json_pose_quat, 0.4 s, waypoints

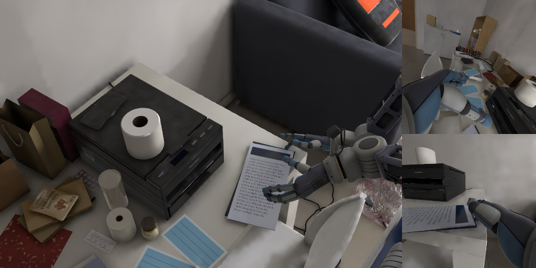R 624 -105 11, 28 76 -59, 96 -17 23, 37, tips 43 73 64, 22 119 84, 4 126 88, -7 87 103. L 541 166 290, 92 8 -39, 13 -99 9, 81, tips 13 10 103, 18 -89 104, 3 -89 105, -11 -90 102. Camera 235 742 1196, 44 -48 -76, -77 -63 -5
{"right": {"position": [0.624, -0.105, 0.011], "rotation": [0.204, -0.649, -0.610, -0.405], "gripper": 0.037, "thumb": [0.043, 0.073, 0.064], "index": [0.022, 0.119, 0.084], "middle": [0.004, 0.126, 0.088], "ring": [-0.007, 0.087, 0.103]}, "left": {"position": [0.541, 0.166, 0.290], "rotation": [0.002, 0.829, 0.079, 0.553], "gripper": 0.081, "thumb": [0.013, 0.010, 0.103], "index": [0.018, -0.089, 0.104], "middle": [0.003, -0.089, 0.105], "ring": [-0.011, -0.090, 0.102]}}

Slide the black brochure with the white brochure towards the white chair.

{"right": {"position": [0.618, -0.102, 0.025], "rotation": [0.206, -0.649, -0.611, -0.404], "thumb": [0.044, 0.073, 0.064], "ring": [-0.008, 0.085, 0.103]}, "left": {"rotation": [0.002, 0.829, 0.079, 0.554]}}
